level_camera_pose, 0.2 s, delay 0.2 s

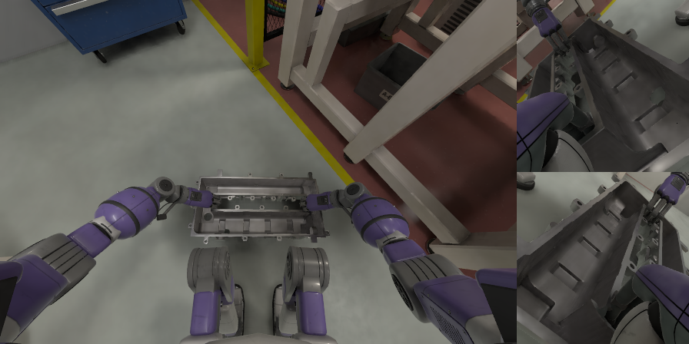R 222 760 125, 0 100 2, -100 0 0, 33, tips 20 9 125, 20 57 122, 4 58 122, -12 58 120. L -211 743 132, -1 100 -1, -100 -1 0, 58, tips 16 -1 124, 21 -74 125, 4 -74 124, -13 -75 121. Base. Head 0 69. Camera 858, 0 93 36, 100 0 0
R555690281500600502400500500033t500500500i500500500m500500500r500500500 L447686283499600499400499500058t500500500i500500500m500500500r500500500 B500500500 E500500

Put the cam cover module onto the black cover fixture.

R551685282500600503400500500018t501557480i500486493m500496498r500498499 L452681284500600500400500500043t503443485i499521494m500508497r500505499
